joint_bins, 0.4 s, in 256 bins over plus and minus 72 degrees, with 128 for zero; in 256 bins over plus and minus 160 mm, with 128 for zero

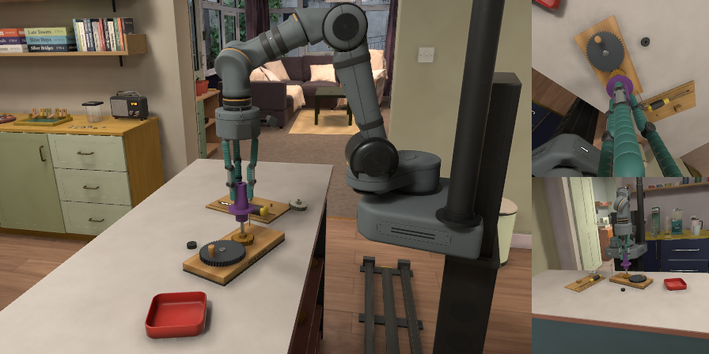R joints -61 38 8 108 -21 76 -98, 412 256 157, 0 0 -100, 99 17 0, 30. Torso joints 704. Base. Camera -56 1077 520, 42 -85 -33, -90 -43 -2

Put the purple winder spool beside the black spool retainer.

137 117 125 102 113 166 115 0 128 128 128 128
